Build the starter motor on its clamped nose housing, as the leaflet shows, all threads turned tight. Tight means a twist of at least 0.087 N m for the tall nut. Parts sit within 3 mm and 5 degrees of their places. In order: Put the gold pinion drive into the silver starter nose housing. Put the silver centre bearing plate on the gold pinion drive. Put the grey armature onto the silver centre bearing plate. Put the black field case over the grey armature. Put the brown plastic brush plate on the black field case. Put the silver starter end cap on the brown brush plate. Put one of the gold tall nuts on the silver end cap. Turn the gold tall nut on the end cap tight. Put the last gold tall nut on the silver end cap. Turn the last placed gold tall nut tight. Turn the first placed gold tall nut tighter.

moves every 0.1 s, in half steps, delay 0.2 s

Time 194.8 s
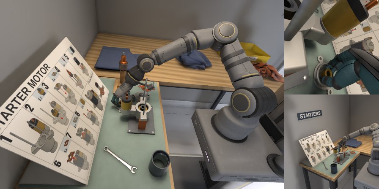C543 R486626366493599510420500440015t513525604i519552605m505552604e579549392

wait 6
R499486502
R496468502
R492444501
R489426501
R485406503e509482492
R482390503e506480490
R479382503e502480486
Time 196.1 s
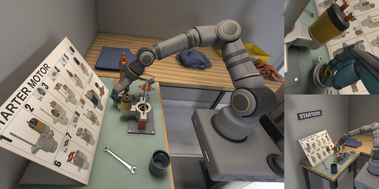C543 R484616367493599510420501440015t513525604i519552605m505552604e581545390

R479380503
R479380503t499513496
R479380503
R477380502
R479380500
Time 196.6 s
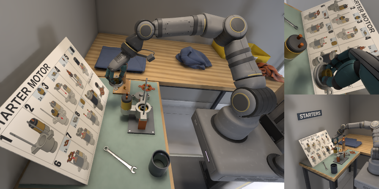C543 R480588368493599510420501440014t512525604i519552605m505553605e580540385

R482382500500502500500
R492386493
R523412473500504500500t502512496e512474476
R557446449500506500500e559458487
R583480434500510500500e594450489
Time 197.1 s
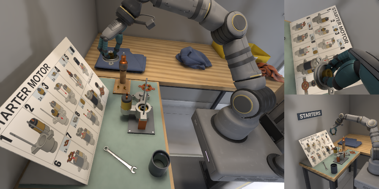C543 R476564368493599510419501441014t511526604i519552605m505553605e574537379

R593504432500510500500e605452485
R594538443
R589562458500504497500
R583576471
R575572477498502499500
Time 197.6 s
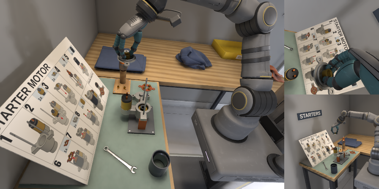C543 R495561353493599511416500446014t511526604i519552605m505553605e597527376

R560558483
R542540488500502500500
R522522493
Rt503512497m500494498
hold
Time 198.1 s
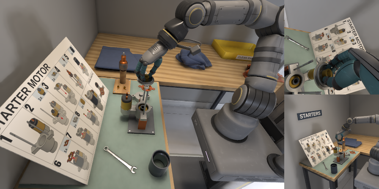C543 R509574348494599511415500448014t511526604i519552605m505553605e610528377

hold
hold
hold
hold
R497500500t500508498i500496499m500496499
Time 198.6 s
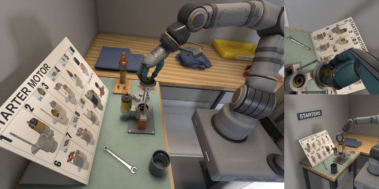C543 R510575348494599511415501448014t513526604i519552605m505553605e610528377

hold
hold
hold
R499506502497502500500
R502510501496502502500
R502514501
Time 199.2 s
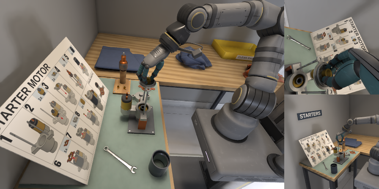C543 R510575348494599511415501448015t512525604i520552605m505553605e610528377

R502512501
R499514502t501509498i499495499m500495498
R499512502
R499508502t501510497i499494498m500494498
Rt501511497
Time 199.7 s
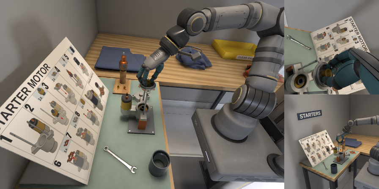C543 R510578348493599509414499448015t512525604i520552605m505553605e610529378

hold
R498500499
hold
R498504499
R499522502
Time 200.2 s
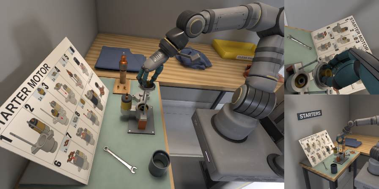C543 R510579348493599509414499448014t512525604i520552605m505553605e610529378

R499544502500502500500
R500564500
R498572499
R498576499t501512497
R498576499503500500500t502513496i499494498m500494497
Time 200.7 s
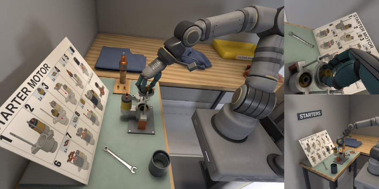C543 R510588348493599509414499449014t512525604i520552605m505553605e610528378

R500570500
R500560500
R500544500t501513496
R499528502
R499514502
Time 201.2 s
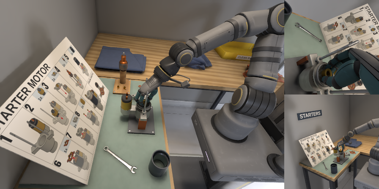C543 R510604348494599510414500449014t513525604i520552605m506553605e605527376

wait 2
R500500500t501510497i499495499m500495498
R500498500t500503499i500498499m500498499
Rt500499500i500501500m500501500
Rt500499500m500501500
Rt500499500i500502500m500502500
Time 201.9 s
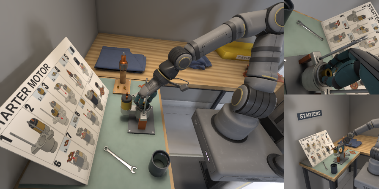C543 R510606348493599511414500449016t512524604i521552605m506553605e604527376

Rt500499500i500502500m500502500
Rt500499500
R497496500i500502500
R497478500t500498500
R497454500t500499500i500501500
R500428500
R500412500
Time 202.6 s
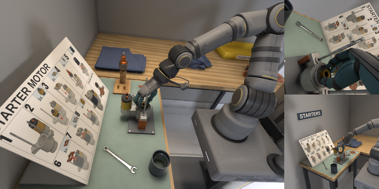C543 R510602348493599511414500449021t512522604i520556605m506556605e605527376

R500404500i500501500
R496402505500502500500t500497500i500504500m500503500
R490406518498506499500t500495500i500506500m500506500
R481416537496512499500
R467446569496520499500
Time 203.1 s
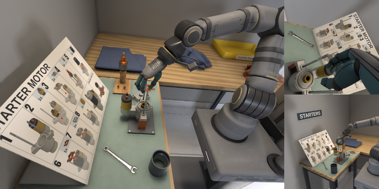C543 R510581349493599511413500450027t512520604i520559605m506559605e610528377

R454476593494528498500
R447496607494534498500
R446500612494536498500
R447500613496536499500
R447500613496536499500
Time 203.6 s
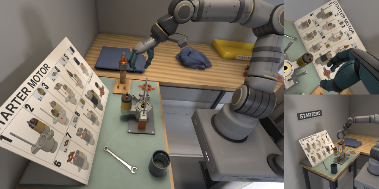C543 R500574369497600506405499470032t512517604i520562605m506562605e604528377

R447504613496536499500
R446510612493534499500
R448520606496532499500
R453526597496530499500
R464524575497524500500
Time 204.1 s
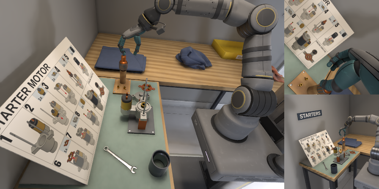C543 R490575392500600502400500495032t512517604i520562605m506562605e594530380

R476520553497518500500
R485512529500510500500
hold
hold
hold
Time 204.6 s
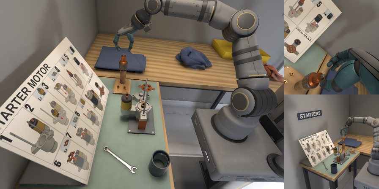C543 R484579406501600500400501510032t512517604i520562605m506562605e585536384

R501516498
R501534498502502501500
R500544500
R500542500
R500536500
R500528500t501503500i500498500m500497500
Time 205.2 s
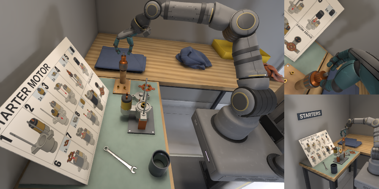C543 R484584406500600500401500511032t512517604i520562605m506562605e585536384

R498518499t501506500i500496500m500495500
hold
R498504499t500504500i500496500m500495500
Rt500504500i500496500m500495500
Rt500499500m500495500
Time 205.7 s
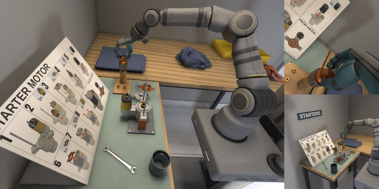C543 R484590406500600500401500511023t513522604i520558605m506557605e585537385

Ri500496500m500495500
Ri500496501m499500500
Ri499496500
hold
Rt500507499i499497499m500495499
